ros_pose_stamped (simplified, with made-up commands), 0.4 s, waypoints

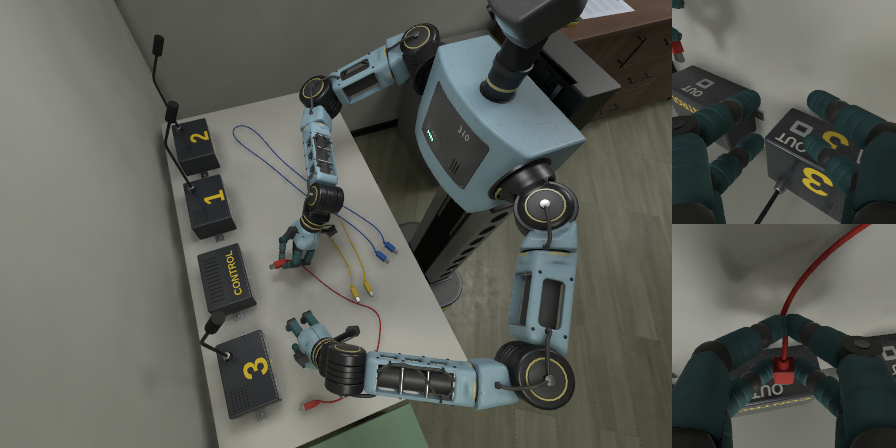R 515 31 59, 52 20 -83, -9 98 17, 0, tips 18 -3 130, 19 6 131, -19 12 130, -19 -13 130. L 549 231 108, 24 -51 -82, 0 85 -53, 31, tips 19 23 131, 19 -24 131, -19 -23 131, -19 23 131. Base. Camera 548 380 903, -20 -43 -88, -93 36 3
right_pose: {position: {x: 0.5153, y: 0.0313, z: 0.0587}, orientation: {x: -0.021, y: 0.957, z: 0.096, w: 0.275}}
right_gripper: {position: 0.0000}
right_thumb: {thumb_x: 0.0185, thumb_y: -0.0028, thumb_z: 0.1298}
right_index: {index_x: 0.0186, index_y: 0.0061, index_z: 0.1309}
right_middle: {middle_x: -0.0186, middle_y: 0.0123, middle_z: 0.1305}
right_ring: {ring_x: -0.0186, ring_y: -0.0131, ring_z: 0.1302}
left_pose: {position: {x: 0.5493, y: 0.2308, z: 0.1082}, orientation: {x: -0.036, y: 0.954, z: -0.273, w: 0.118}}
left_gripper: {position: 0.0312}
left_thumb: {thumb_x: 0.0187, thumb_y: 0.0234, thumb_z: 0.1306}
left_index: {index_x: 0.0186, index_y: -0.0240, index_z: 0.1309}
left_middle: {middle_x: -0.0186, middle_y: -0.0232, middle_z: 0.1309}
left_ring: {ring_x: -0.0186, ring_y: 0.0229, ring_z: 0.1311}
base: {forward: 0.0000, left: 0.0000, turn_left: 0.000}

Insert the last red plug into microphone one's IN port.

right_pose: {position: {x: 0.5371, y: 0.0191, z: 0.0276}, orientation: {x: 0.003, y: 0.965, z: 0.001, w: 0.261}}
right_thumb: {thumb_x: 0.0186, thumb_y: 0.0361, thumb_z: 0.0932}
right_index: {index_x: 0.0186, index_y: -0.0428, index_z: 0.0669}
right_middle: {middle_x: -0.0186, middle_y: -0.0384, middle_z: 0.0717}
right_ring: {ring_x: -0.0186, ring_y: 0.0372, ring_z: 0.0726}
left_pose: {position: {x: 0.5867, y: 0.3544, z: 0.0757}, orientation: {x: -0.007, y: 0.991, z: -0.033, w: 0.129}}
left_gripper: {position: 0.0310}
left_thumb: {thumb_x: 0.0187, thumb_y: 0.0232, thumb_z: 0.1303}
left_index: {index_x: 0.0186, index_y: -0.0237, index_z: 0.1308}
left_ring: {ring_x: -0.0186, ring_y: 0.0232, ring_z: 0.1312}
base: {forward: -0.0001, left: 0.0000, turn_left: 0.000}
